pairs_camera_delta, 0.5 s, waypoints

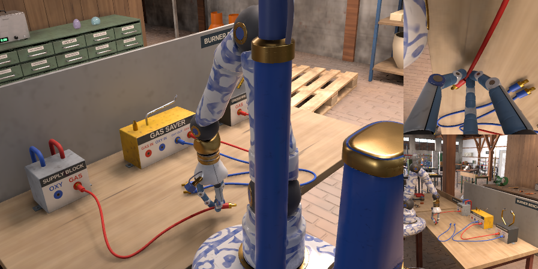R 37 194 1185, 12 86 49, -38 -42 82, 3, tips 0 -18 148, 5 1 149, -5 2 149. Base. Camera 743, -6 -89 -44

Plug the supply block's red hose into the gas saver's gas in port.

position x=-1 y=-14 z=-6 rotation rx=-0.1 ry=+0.0 rz=-0.1 grip=+4 thumb thumb_x=+0 thumb_y=+11 thumb_z=-5 index index_x=-18 index_y=-9 index_z=-11 middle middle_x=+18 middle_y=-9 middle_z=-11 | base forward=+0 left=+0 turn_left=+0.0
